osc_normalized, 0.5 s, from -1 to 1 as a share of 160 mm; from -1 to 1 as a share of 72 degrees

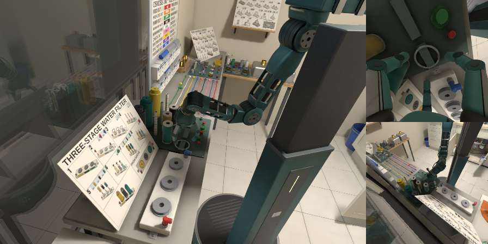R 184 360 60, 0 0 -100, -100 -7 0, 86, tips 0 -51 152, 45 26 152, -45 26 152. Base. Camera -564 664 697, 77 -30 -56, -31 -95 9

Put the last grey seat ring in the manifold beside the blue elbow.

[0.005, -0.007, -0.093, -0.001, 0.002, -0.003, -0.17, 0.000, 0.000, 0.000, 0.000, 0.000, 0.000, 0.000, 0.000, 0.000, 0.000, 0.000, 0.000]
